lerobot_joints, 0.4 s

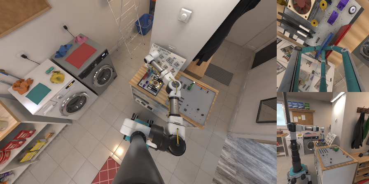R joints 84 -7 -93 50 85 -84 -22, 686 112 83, 2 -1 -100, 20 98 -1, 7, tips 0 -11 198, 6 7 199, -8 7 199. Torso joints 425. Base. Camera 39 19 1064, 33 13 -93, 37 -93 0
{"j1.pos": 84.4, "j2.pos": -6.6, "j3.pos": -93.0, "j4.pos": 49.7, "j5.pos": 85.4, "j6.pos": -84.1, "j7.pos": -21.9, "grip.pos": 4, "thumb_x.pos": 0.0, "thumb_y.pos": -10.6, "thumb_z.pos": 197.6, "index_x.pos": 6.0, "index_y.pos": 7.0, "index_z.pos": 198.9, "middle_x.pos": -8.1, "middle_y.pos": 6.7, "middle_z.pos": 198.7, "t1.pos": 425.0, "forward.pos": 0.0, "left.pos": 0.0, "turn_left.pos": 0.0}

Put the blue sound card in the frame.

{"j1.pos": 90.0, "j2.pos": 1.8, "j3.pos": -91.8, "j4.pos": 60.4, "j5.pos": 89.0, "j6.pos": -87.9, "j7.pos": -19.9, "grip.pos": 15, "thumb_x.pos": 0.0, "thumb_y.pos": -19.0, "thumb_z.pos": 199.1, "index_x.pos": 17.3, "index_y.pos": 10.1, "index_z.pos": 199.3, "middle_x.pos": -16.8, "middle_y.pos": 10.0, "middle_z.pos": 199.3, "t1.pos": 422.7, "forward.pos": 0.0, "left.pos": 0.1, "turn_left.pos": 0.0}
